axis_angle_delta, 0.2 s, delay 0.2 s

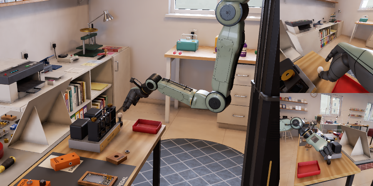R 568 -278 123, 57 7 -82, 11 -99 -1, 27, tips 19 24 148, 20 88 150, 8 53 89, -13 48 80. Base. Camera 383 1571 839, 5 -94 -32, -100 -6 0

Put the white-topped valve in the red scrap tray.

position: 0.0 0.0 -0.7; rotation: -0.70 -0.04 -0.71 0.7; gripper: 2.7; thumb: 0.0 0.0 0.0; index: 0.0 0.0 0.0; middle: 0.0 0.0 0.0; ring: 0.0 0.0 0.0
base: 0.0 0.0 0.0
